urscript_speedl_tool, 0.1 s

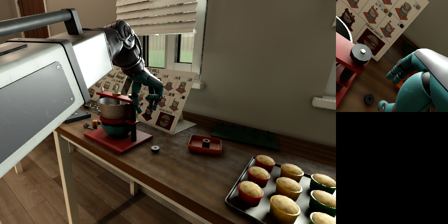R -65 164 551, 0 100 0, 67 0 75, 40, tips 15 20 122, 24 75 123, 7 76 123, -8 32 78, -18 32 70. Base. Camera 331, 1 30 95, 100 -4 0

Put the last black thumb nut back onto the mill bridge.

speedl(in_tool([-0.039, 0.068, 0.207, 0.01, 0.00, -0.38]), a=5)
rq_move(145)
set_thumb([0.000, 0.000, 0.000])
set_index([0.000, 0.000, 0.000])
set_middle([0.000, 0.000, 0.000])
set_ring([0.000, 0.000, 0.000])
set_little([0.000, 0.000, 0.000])
set_base([0.000, 0.000, 0.00])
